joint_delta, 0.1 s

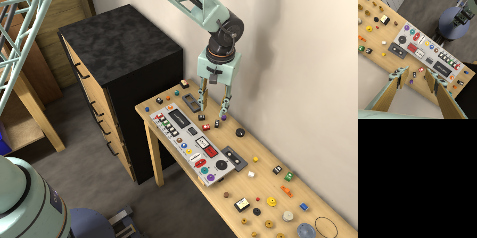R joints 9 36 99 -1 46 -39, 794 -127 191, -2 0 -100, -50 87 1, 60. Torso joints 164. Base. Camera 331 -625 947, 33 54 -78, 84 -55 -2

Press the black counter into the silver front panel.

R484537467507482433500 B500500500
